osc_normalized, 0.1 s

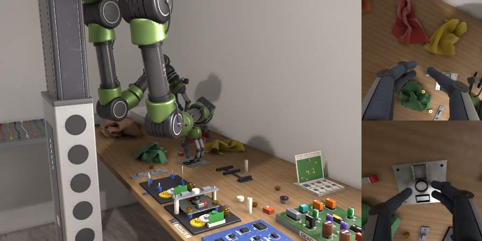R 413 106 830, 0 0 -100, 24 -97 0, 38, tips 0 -28 145, 12 27 146, -12 27 146. L 467 290 1005, 27 5 -96, 29 -96 3, 20, tips 0 20 146, 12 -18 147, -12 -18 147. Base. Camera -327 -1188 1330, 46 86 -22, 88 -47 -2

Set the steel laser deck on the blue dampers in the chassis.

[0.000, 0.000, 0.000, 0.000, 0.000, 0.000, 0.54, 0.000, 0.000, 0.000, 0.000, 0.000, 0.000, 0.000, 0.000, 0.000, 0.000, 0.000, 0.000, 0.000, 0.000, 0.000, 0.68, 0.000, 0.000, 0.000, 0.000, 0.000, 0.000, 0.000, 0.000, 0.000, 0.000, 0.000, 0.000]
